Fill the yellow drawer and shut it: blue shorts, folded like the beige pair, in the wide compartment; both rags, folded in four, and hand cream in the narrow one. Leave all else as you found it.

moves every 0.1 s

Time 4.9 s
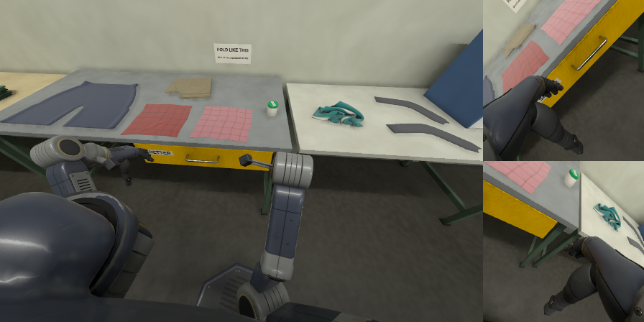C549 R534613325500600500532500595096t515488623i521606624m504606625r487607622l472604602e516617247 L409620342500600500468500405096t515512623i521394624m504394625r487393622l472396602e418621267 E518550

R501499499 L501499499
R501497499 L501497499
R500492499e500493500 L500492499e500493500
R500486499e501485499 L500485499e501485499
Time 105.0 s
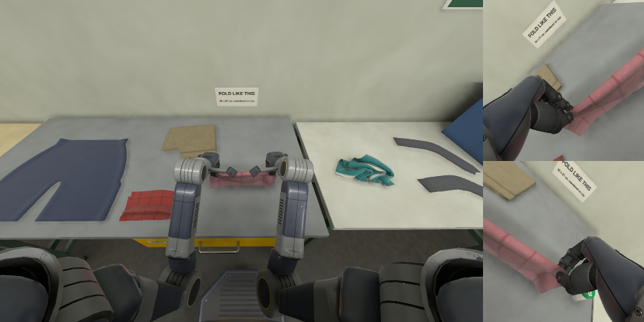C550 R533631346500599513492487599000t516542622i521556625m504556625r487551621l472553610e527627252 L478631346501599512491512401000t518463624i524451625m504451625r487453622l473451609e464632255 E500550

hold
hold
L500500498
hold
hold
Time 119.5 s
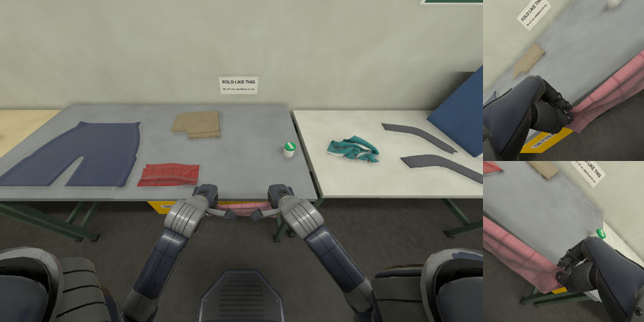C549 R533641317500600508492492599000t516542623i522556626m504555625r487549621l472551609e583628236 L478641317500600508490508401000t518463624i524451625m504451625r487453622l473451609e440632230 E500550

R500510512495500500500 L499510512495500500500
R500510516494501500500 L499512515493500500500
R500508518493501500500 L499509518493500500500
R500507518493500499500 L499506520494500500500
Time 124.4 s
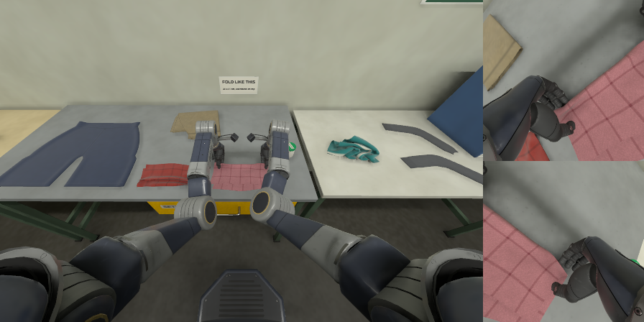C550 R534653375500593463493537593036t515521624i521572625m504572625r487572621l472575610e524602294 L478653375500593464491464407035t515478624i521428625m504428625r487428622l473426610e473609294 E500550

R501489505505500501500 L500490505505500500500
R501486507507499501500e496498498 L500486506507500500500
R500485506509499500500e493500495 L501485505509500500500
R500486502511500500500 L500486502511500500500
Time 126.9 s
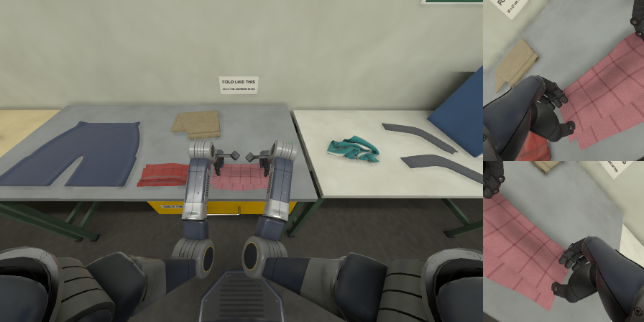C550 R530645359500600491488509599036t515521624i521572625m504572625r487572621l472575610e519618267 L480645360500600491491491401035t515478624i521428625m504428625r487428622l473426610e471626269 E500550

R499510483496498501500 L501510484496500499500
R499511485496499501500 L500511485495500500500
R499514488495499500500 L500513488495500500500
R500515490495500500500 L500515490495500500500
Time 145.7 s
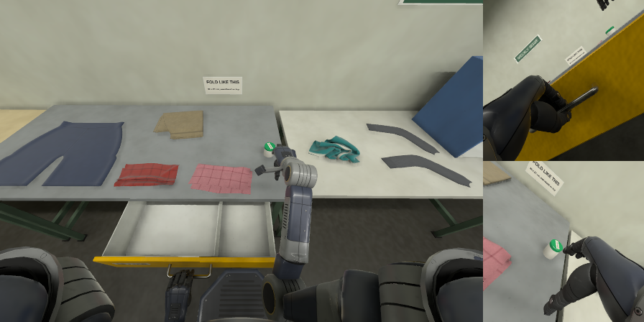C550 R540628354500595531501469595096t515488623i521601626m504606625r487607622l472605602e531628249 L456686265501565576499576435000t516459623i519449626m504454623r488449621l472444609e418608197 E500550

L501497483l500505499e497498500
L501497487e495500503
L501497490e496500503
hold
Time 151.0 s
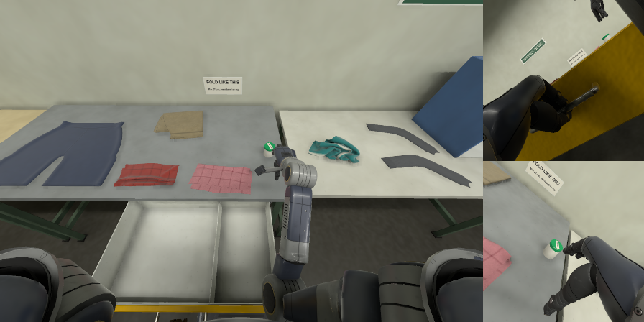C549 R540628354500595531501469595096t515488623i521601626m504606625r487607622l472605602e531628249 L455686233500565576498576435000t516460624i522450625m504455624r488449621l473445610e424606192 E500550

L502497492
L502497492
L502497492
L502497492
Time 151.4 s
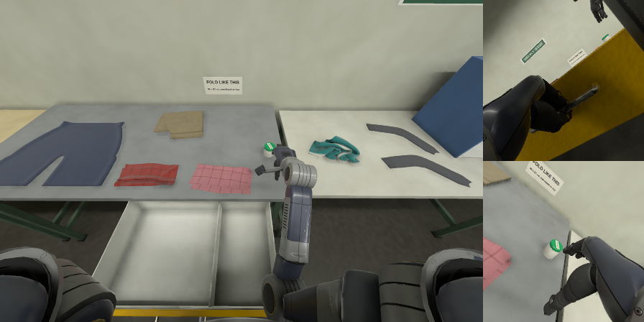C549 R540628354500595531501469595096t515488623i521601626m504606625r487607622l472605602e531628249 L455686230500565576498576435000t516460624i522450625m504455624r488449621l473445610e425606192 E500550

L502497492
L502497492
L502497493
L502497495
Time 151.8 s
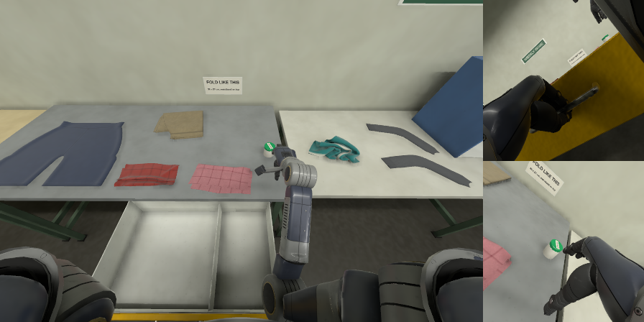C549 R540628354500595531501469595096t515488623i521601626m504606625r487607622l472605602e531628249 L455686228500565576498576435000t516460624i522450625m504455624r488449621l473445610e426606191 E500550

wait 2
L501500499500500500500
hold
L501499499
Lt502474488m500504497l503507497
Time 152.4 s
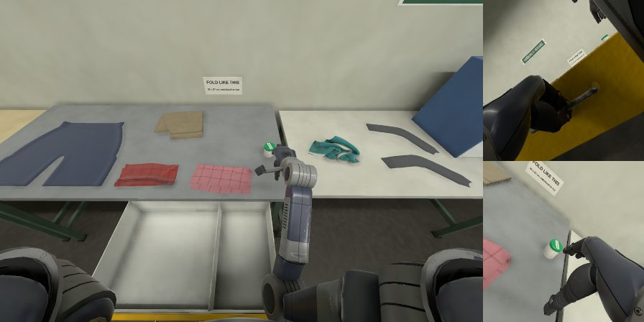C549 R540628354500595531501469595096t515488623i521601626m504606625r487607622l472605602e530628249 L455686228500565576498576435000t516459623i522450625m504455624r488449621l473445610e426606191 E500550

L500500500500500500500
hold
Lr500502499l502506498
hold
Lt501477489i498513494m501503498l501504498
Lt500490496i499505498m501501499r500501500l501502499
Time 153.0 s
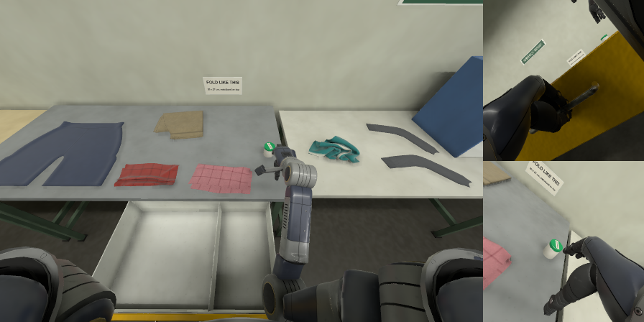C549 R540628354500595531501469595096t515488623i521601626m504606625r487607622l472605602e530628249 L455686228500565576497576435000t516459623i523450625m504455623r488450621l473445609e426606192 E500550

Lt500501500i500499500m500499500r500499500l500499500
Lt500503500i499498500m500498500r500497500l500498500
Lt499503500i500497500m499497500r500496500l500497500
L501499499t500503500i500496500m499496500r500495500l500497500
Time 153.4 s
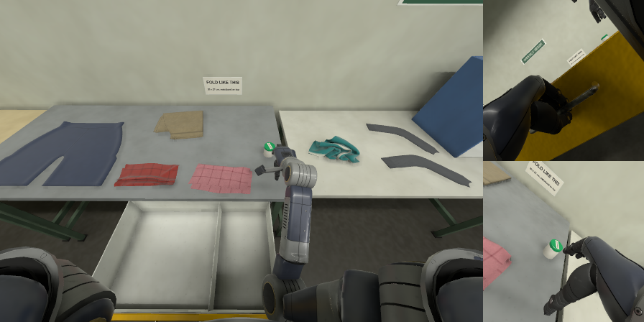C549 R540628354500595531501469595096t515488623i521601626m504606625r487607622l472605602e530629250 L455686228500565576497576435000t516462623i523447625m504452623r487447621l473442609e426606192 E500550

Lt499509501i500489500m499487501r500491500l500493500
Lt499518501i499484500m500482501r500486501l500488500
Lt499514500i499484500l500489500
Lt500508500i499490500m501487501r500489501l500490500
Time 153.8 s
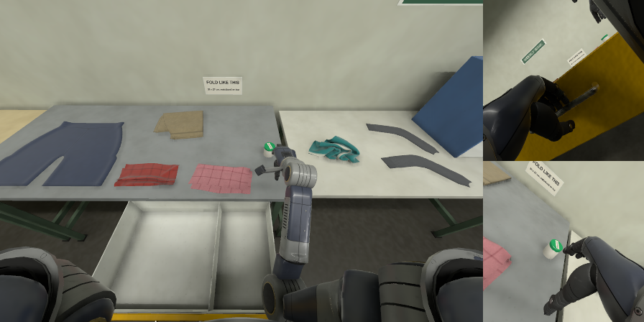C549 R540628354500595531501469595096t515488623i521601626m504606625r487607622l472605602e530628250 L455686228500565576498576435028t515477624i522432625m503436624r487434621l473431609e426606191 E500550

Lr500493500l499494500
Lm500495501
hold
hold
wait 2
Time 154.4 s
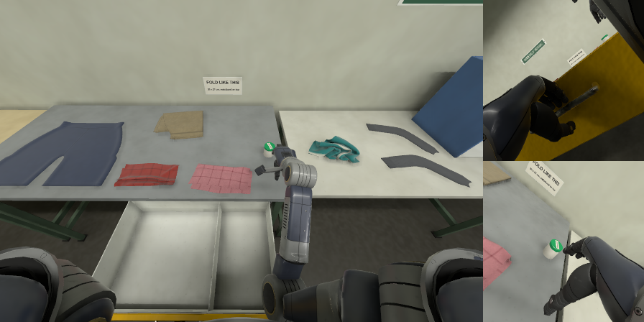C549 R540628354500595531501469595096t515488623i521601626m504606625r487607622l472605602e530628250 L455686228500565576498576435036t515479624i521428625m504428625r487427622l472425609e426606191 E500550

R501500501t500501500i500504499m500499500r500499500l500499500 L500494490501499498500
R501499504499500500500t500502501i500503499m500501500r500497500l500498501 L500486482501499497500m500499500
R501499507498500500500t500507502i500499500m500499500 L500477482500500498500
R500500509498500500500t500503501i501500500m500497500r500498500l500499501 L500469487499500499500t500501500i500499500m500498500r500499500l500498500
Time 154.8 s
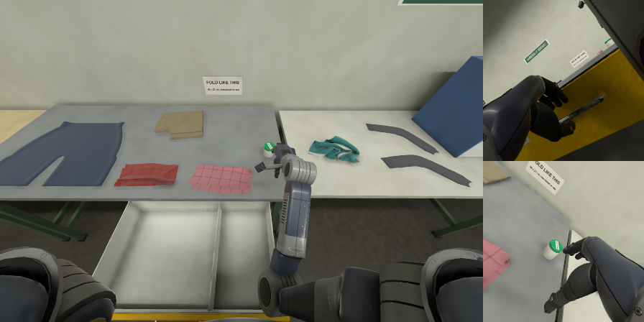C549 R540628357500596529501471596096t515492624i521599626m504606625r487604622l472603603e528627252 L455679222501564576500576436036t515479624i521428625m504427625r487427622l472425609e425603189 E500550

R501500511498500500500t500505502i500501500m500499500 L500461494497500499500
R501500512498500500500t500499500i500503499m500497500r500498500 L501457500496500500500t500502500i500498500m500498500r500498500l500498500e466468499
R501500512498500500500t500502500m500499500l500499501 L501462504496500500500t500502500e466477508
R501500513498500500500t500507501i500498500m500497500r500498500l500498501 L501471508497500500500t500503500i500498500m500498500r500497500l500498500e471487513
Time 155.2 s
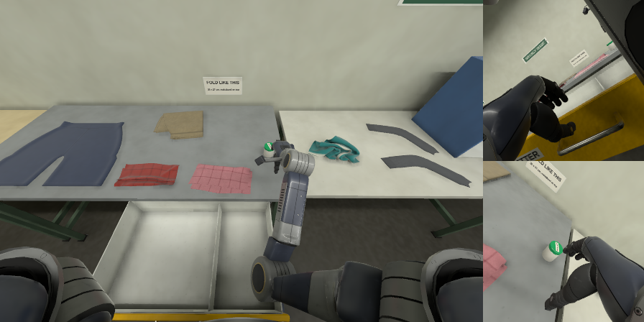C549 R540628362500597526501474597093t515494625i521601626m504603625r487602622l472602604e524624259 L455662222502569572501572431040t515481624i521426625m504425625r487425622l472423609e411590189 E500550

R502499515497500500500t500501500i500499500m500499500 L502479521497500500500t500502500r500498500e471495521
R502499516497500500500t500504501i500496501m500498500r500498500l500499501 L502484534496500500500t500502500i500498500m500498500r500498500l500498500e472500526
R501500516497500500500t500497499i500499500m500497500l500501500 L502489542496500500500e473505532
R501500516497500500500t500501500m500499500l500499501 L501492544497500500500t500503500i500497500m500498500r500498500l500498500e478504529
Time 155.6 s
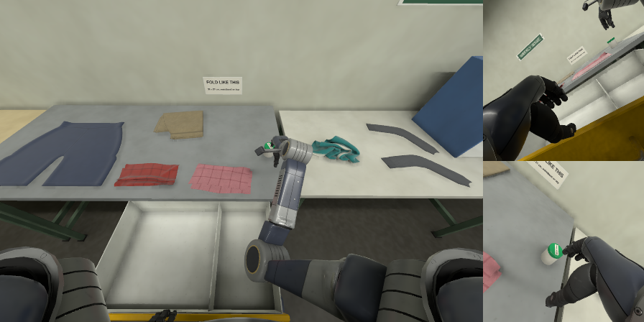C549 R541628369500598521501479598087t515497625i521598626m504600625r487600622l472601604e520619267 L456656237502574568501568426045t515483624i521424625m504423625r487423622l473421609e399589199 E500550

R501499516497500500500t500497499m500498500r500499500 L501494542t500502500r500498500l500498500e483504526
R501499515498500500500t500503500i500499500 L499496539499500500500t500503500i500497500m500498500r500497500l500497500e485507529
R501499515498500500500t500498500i500501500m499500500 L498497539499500500500e486505528
R501500515497500500500t500503500i500499500m500499500r500499500 L497497540499500500500t500503500i499498500m500497500r500497500l500498500e487503527
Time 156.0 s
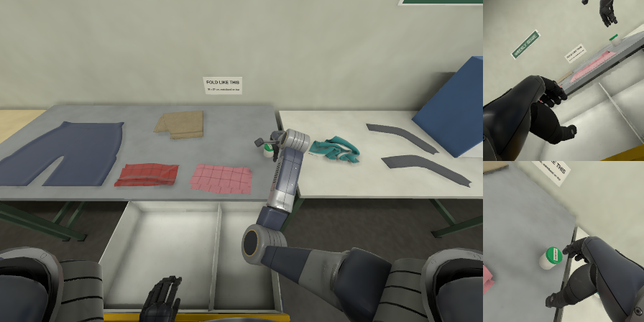C549 R541628376501599516501484599088t515496625i521599626m504599625r487599622l473598606e519614275 L455655255502575566501566425050t515486624i521421625m504421625r487420621l473418609e392591212 E500550

R501501515497500500500t500498500i500500499l500501500 L495498539499500500500e488502528
R501501515497500500500t500499499m500498500r500499500 L494498539499500500500t500502500i500498500m500497500r500498500l500498500e488502533
R500500515498500501500t500502500i500499500 L493498539e489498529
R501501514498500500500t500500499i500499500m500499500r500499500l500499500 L492498538499499500500t500502500i500497500m500498500r500498500l500497500e491494520
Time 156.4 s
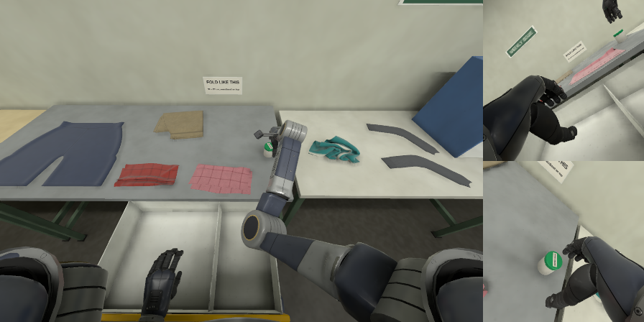C550 R541629382500599512501488599085t515498625i521597625m504598625r487598622l472599605e519609282 L452654272502577564501564423055t515488624i521419625m504418625r487418621l473415609e387591225 E500550

R501501513497500500500l500499500 L491498537499499501500l500498500
R501501512497500500500r500499500 L491497536499500501500t500503500i500497500m500498500r500497500l500498500
R501501511498501500500 L490496535498500500500
R501501510498501500500 L490496531498500500500i500499500
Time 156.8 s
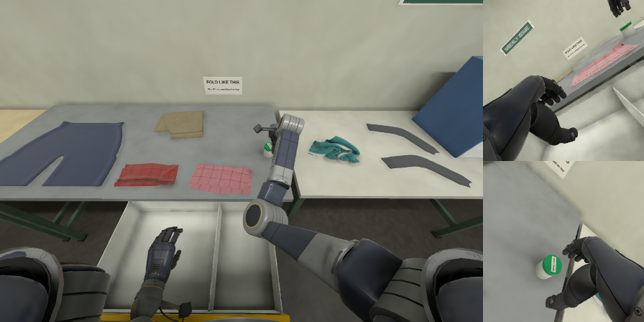C550 R541630388500600507501493600086t515496624i521597625m504597625r487598621l472598605e520605288 L448653288502579562501562421060t514491624i521415625m504416625r487415621l473413609e383587230 E500550

R501500505 L494497518e499492488
L498499505e506496466
R501499498 L500499499500499500500e511498458
Le514499459
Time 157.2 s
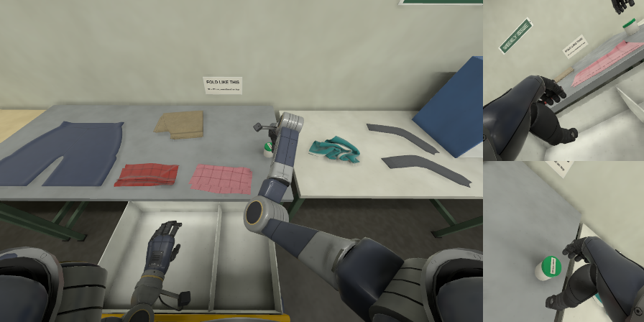C550 R541630389500600507501493600086t515496624i521597625m504597625r487598621l472598605e520604289 L447653292502579561501561421060t514491624i521415625m504416625r487415621l473413609e385585220 E500550

Le517499460
Le520499462
Le522499464
Le524500466
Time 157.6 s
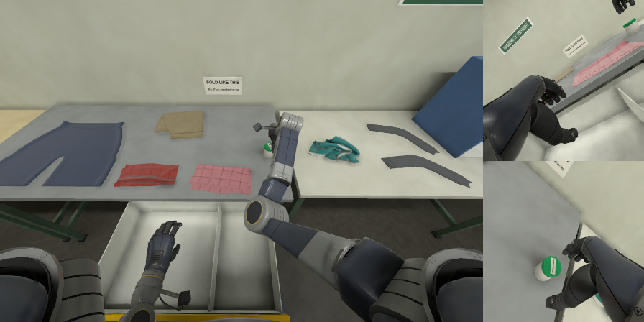C550 R541630389500600507501493600086t515496624i521597625m504597625r487598621l472598605e520604289 L447653292501579561501561421060t514491624i521415625m504416625r487415621l473413609e394585203 E500550

Le526501468
Le526501471
L501499499e527501474
Le528501477
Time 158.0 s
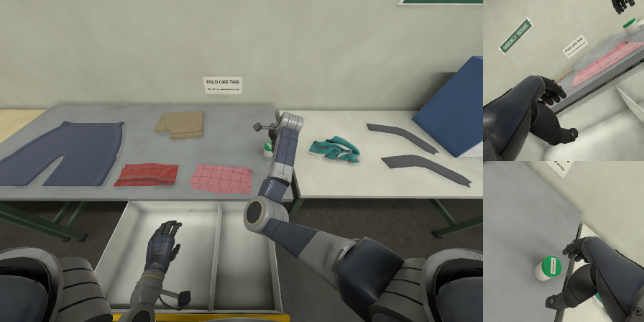C550 R541630389500600507501493600086t515496624i521597625m504597625r487598621l472598605e520604290 L447653292501579561501561421060t514491624i521415625m504416625r487415621l473413609e405585190 E500550

R501500501 L498498504499500500500t501501500i500499500m500499500r500499500l500499500e526503482
R501502504499500500500 L492496517496500500500e521509489
R501502507 L488494526495500500500t500502500i500498500m500498500r500499500l500499500e521516494
R501503507499500500500 L488493523496501500500r500499500l500499500e522516495
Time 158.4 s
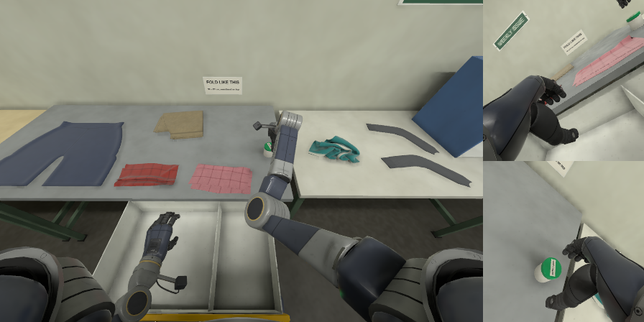C550 R541631391500600505501495600086t515496624i521597625m504597625r487598621l472598605e521603291 L443651300501583556501556417063t515492624i521414625m503414625r487414621l473411609e415589184 E500550

R501503505 L489493518496500500500t500501500e530518494
R501502504499500500500 L491493515496500500500e554527492
R501502503 L492491516t500501500i500499500m501499500r500499500l500499500e581538498
R501503503 L489490517498501500500e581541513
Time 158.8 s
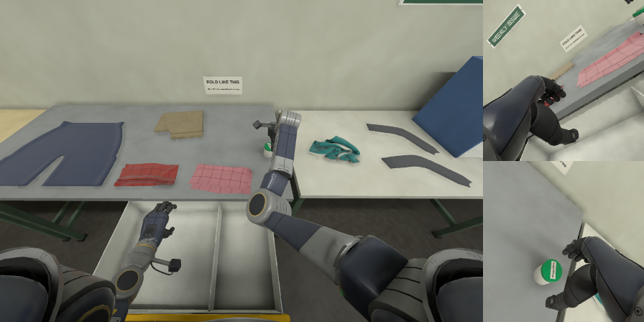C550 R541632393501600504501496600086t515496624i521597625m504597625r487598621l472598605e522601293 L440649306502585553501553415064t515493624i521413625m504414625r487413621l472410609e439600182 E500550

R501504504499500501500 L485492516496500500500m500499500
R501505505 L483492517495500500500t500502500i500499500m500499500r500498500
R500506506499500500500 L478489522494500500500m500499500l500499500
R500506506499500500500 L473486524493500500500i500498500m500498500l500498499
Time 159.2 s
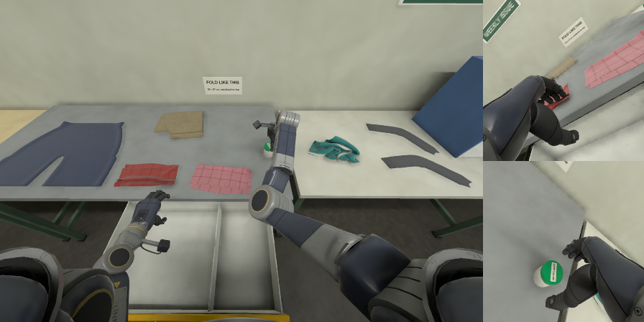C550 R541635396500600502501498600086t515496624i521597625m504597625r487598621l472598605e524600295 L430644316501589546500546411068t515495624i521412625m504412625r487411621l473410609e455616195 E500550

R500506505499500500500 L473485523494500500500i500499500
R500506504499500500500 L477486520495500500500t500501500i500499500r500499500
R501505503499500500500 L482489515496500500500
R501503501 L488492510497500500500l500501501
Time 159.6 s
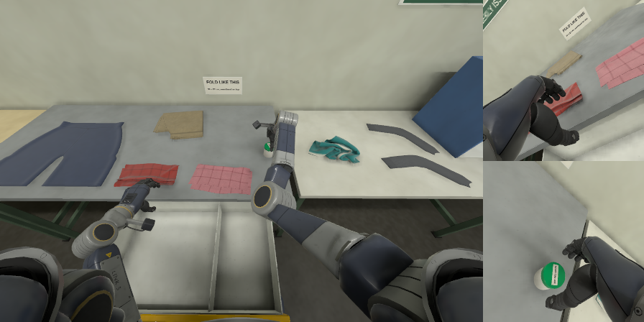C550 R541638398500600500501500600086t515496624i521597625m504597625r487598621l472598605e526599297 L420639324502592539501539408069t515495624i521411625m504411625r487410621l473408608e454629216 E500550

L495495504
L499498500l500501500
Ll500499500
R500500499
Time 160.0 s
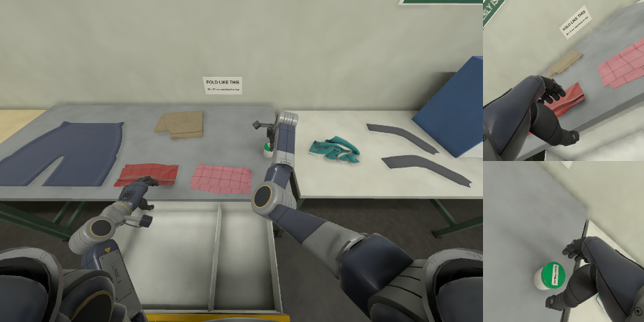C550 R541638398500600500501500600086t515496624i521597625m504597625r487598621l472598605e526599297 L419639325502592538501538408070t515495624i521411625m504411625r487410621l473409608e454630221 E500550

hold
R501501499t500502500i500499500m500498500r500498500l500500501
R501503499
R500508500t500504500i500497500m500496500r500497500l500497502
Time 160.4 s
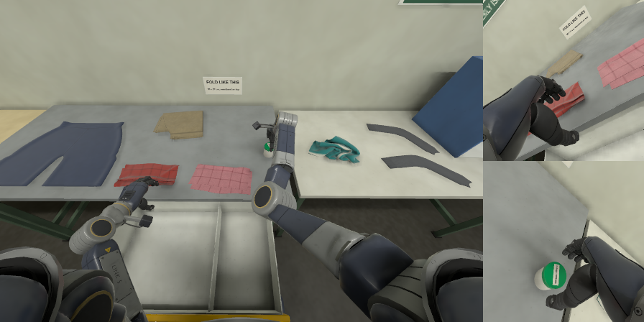C550 R541639398500600500501500600082t515498624i521596625m504596625r488596621l472598606e526599297 L419639325502592538501538408070t515495624i521411625m504411625r487410621l473408608e454630220 E500550

R500513500t500507501i500496501m500499500
R500517500499499500500t500502500i500497500m500498500r500498500l500499500
R500518500i500499500l500499501
R501518499t499500500i500501500m500499500r500498500
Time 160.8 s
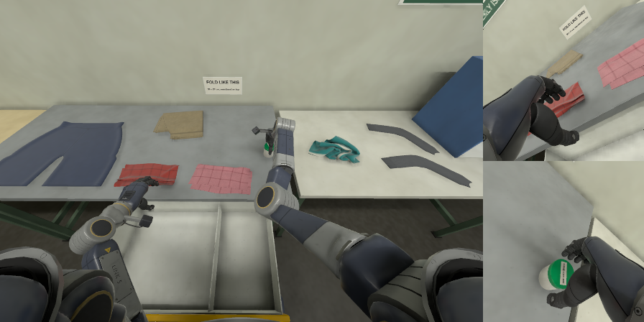C550 R541647398500600499500501600077t515501624i521592625m504593625r488594621l472595607e528600297 L419639325501592538501538408070t515495624i521411625m504411625r487410621l473408608e454630220 E500550

R501517498t499500500i501500500m500499500r500499500l500498501
R501514499i500499500m500498500r500499500l500499501
R500510499
R500507499m500499500
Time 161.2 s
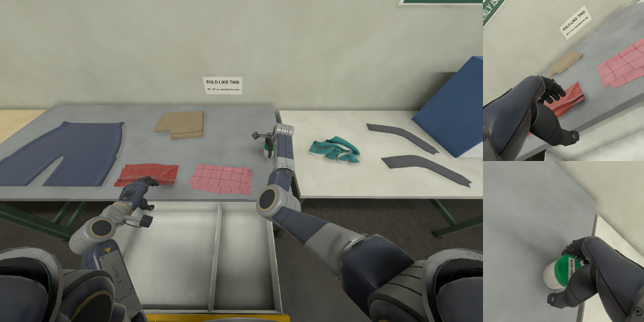C550 R541653398500600499500501600075t515502624i521592625m504592625r488593621l472593608e529602296 L419639325501592538501538408070t515495624i521411625m504411625r487410621l473408608e454630220 E500550

R500504499
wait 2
Rt500501500m500499500r500499500l500499501
Rt500510500i500491500m500491500r500490500l500490501
Rt500512500i500489500m500488500r500488500l500488501
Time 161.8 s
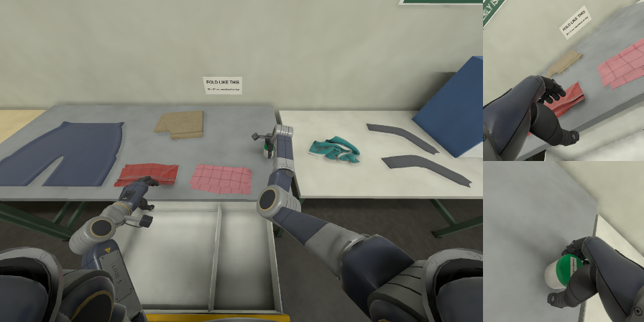C550 R541654398500600499500501600070t515504624i521590626m504589625r488590621l473588609e529602296 L419639325501592538501538408070t515495624i521411625m504411625r487410621l473408608e454630220 E500550

Rt500512500i500489500m500488500r500488500l500488500
Rt500511500i500489500m500488500r500488500l500496500
Rt500499500i500499500m500499500r500495500l500498500
Rt501507499i500498499m500499499r500498500
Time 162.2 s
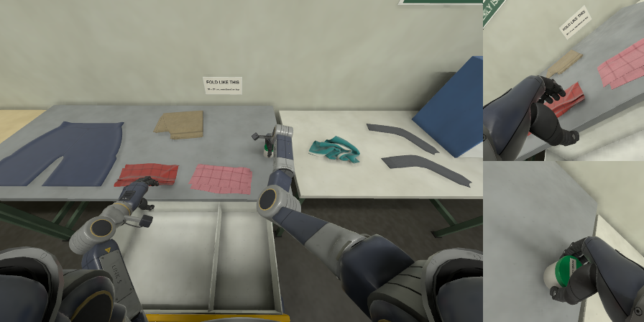C550 R541654398500600499501501600050t515513625i521578626m504578626r488575622l473578609e529602296 L419639325501592538501538408070t515495624i521411625m504411625r487410621l473408608e454630220 E500550

Rt501516498i500495499m500498499
Rt501520497i500491499m500496499
Rt501517497m500495499
Rt501519496i499487498m500490498r500497500l500496500
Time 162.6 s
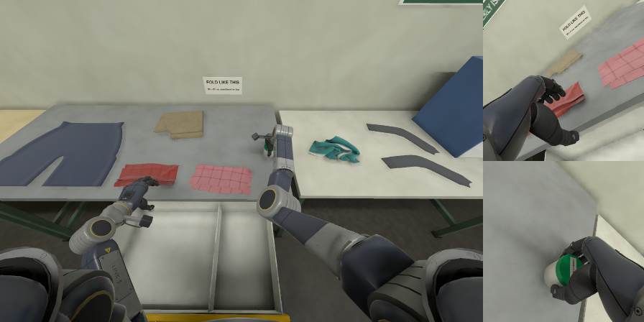C550 R541654398500600499500501600047t515517624i521579625m504580625r488575622l472578609e529602296 L419639325501592538501538408070t515495624i521411625m504411625r487410621l473408608e454630220 E500550

R501499499i499486498r500496500
Rt500518497m501490498
Ri500487498
hold
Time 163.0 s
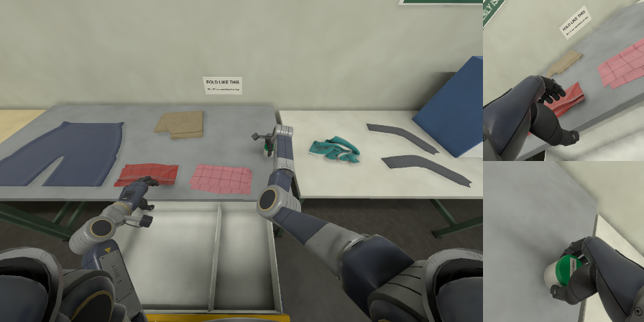C550 R541654398500600499500501600047t515516624i521578625m504579625r488572622l472574609e529602296 L419639325501592538501538408070t515495624i521411625m504411625r487410621l473408608e454630220 E500550

hold
R500488498501501500500e494496500
R500478497
R500473495501499499500
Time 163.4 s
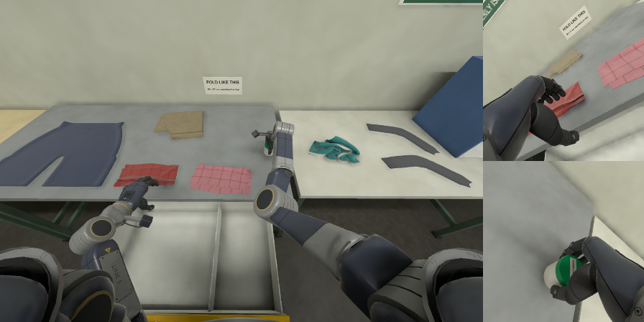C550 R541648398500600500501500600047t515516624i522577625m504579625r488571622l472574609e527602296 L419639325501592538501538408070t515495624i521411625m504411625r487410621l473408608e454630220 E500550

R500474491500497499500
R500480484500493500500
R499488476500489500500
R499494467500488500500
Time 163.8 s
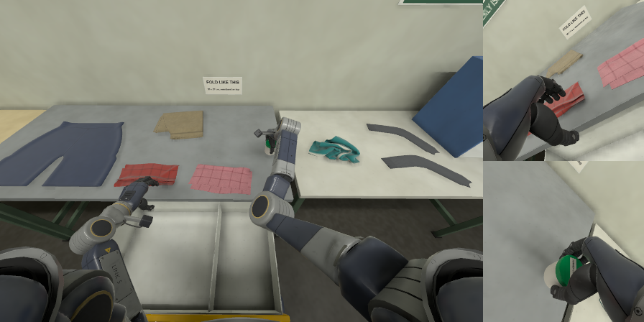C550 R540641392501600501492499600047t515516624i522577625m504579625r488571622l472574609e524604292 L419639325502592538501538408070t515495624i521411625m504411625r487410621l473408608e454630220 E500550

R498495460500488500500
R497496454499488500500e493519474
R496497451499488501500e495519473
R496498451499487501500e499520471
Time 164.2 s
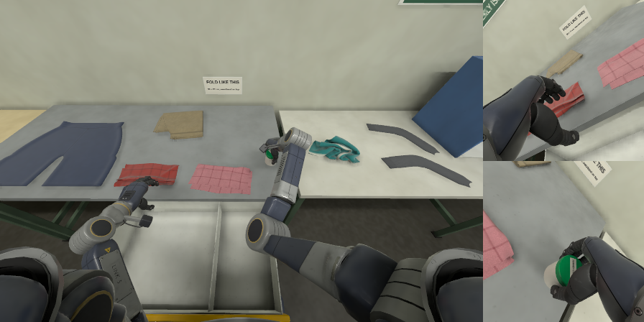C550 R538639370500600501472499596047t515516624i522577625m504579625r488571622l472574609e522612280 L420639325502592538501538408070t515495624i521411625m504411625r487410621l473408608e454630221 E500550

R497499452499487500500e503519472
R496499454499487500500e505517473
R495500457499487500500t501520496i499489498e507516475
R494501460499487500500e508515476
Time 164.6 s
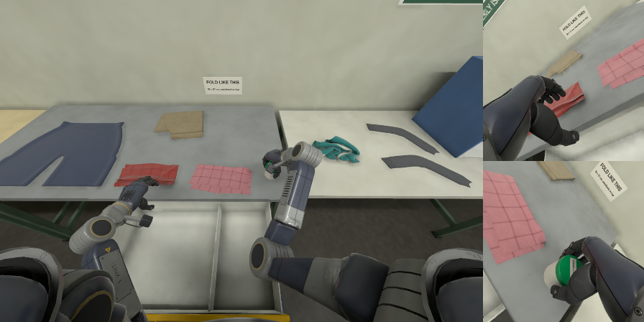C550 R536639352501600502453499588047t515516624i522577625m504579625r488571622l472574609e524621268 L419639325502592538501538408070t515495624i521411625m504411625r487410621l473408608e454630221 E500550

R492502461499487500500e510514476
R490502461499487501500e512513475
R489503461499486501500
R488504461499486500500
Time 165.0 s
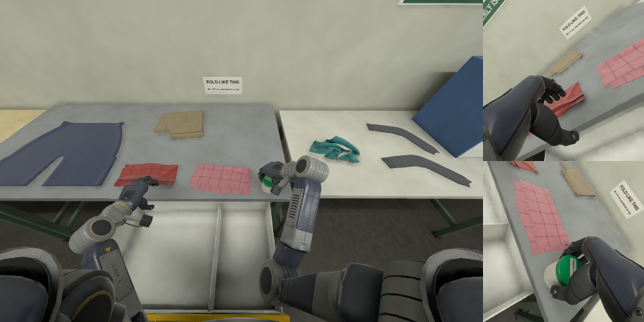C550 R531640335500600502436499577047t515516624i521577625m504579625r488571622l472574609e529627256 L419639325502592538501538408070t515495624i521411625m504411625r487410621l473408608e454630221 E500550

R487504461499487500500
R486505461499487500500
R486506462499486500500
R486506462499486501500
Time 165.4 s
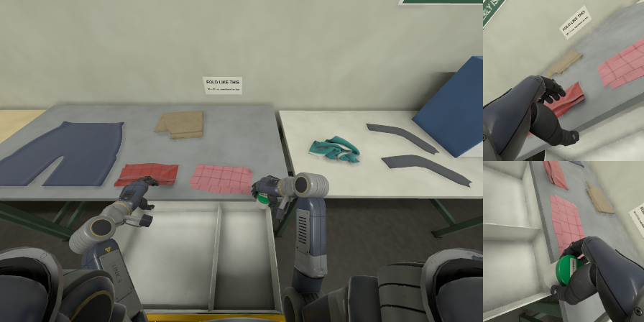C550 R526642321501600501423500564047t515516624i521577625m504579625r488571622l472574609e543632243 L419639325502592538501538408070t515495624i521411625m504411625r487410621l473408608e454630221 E500550

R486506462499487501500
R487506463499487500500
R488506463500487500500e567492488
R489507462500487501500
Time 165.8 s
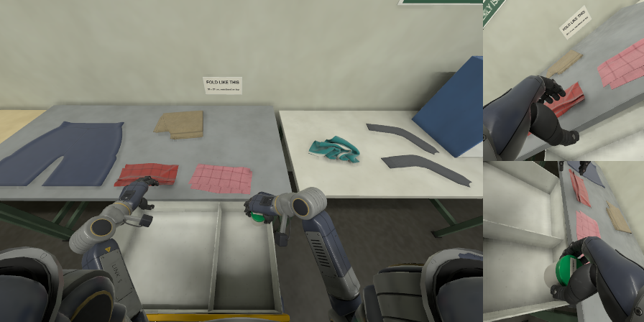C549 R519645303501600501411500545047t515516624i521577625m504579625r488571622l472574609e570632235 L419639325502592538501538408070t515495624i521411625m504411625r487410621l473408608e454630221 E500550

R490507462499487501500
R491507461499488501500
R491507460500489501500
R492509458500490500500
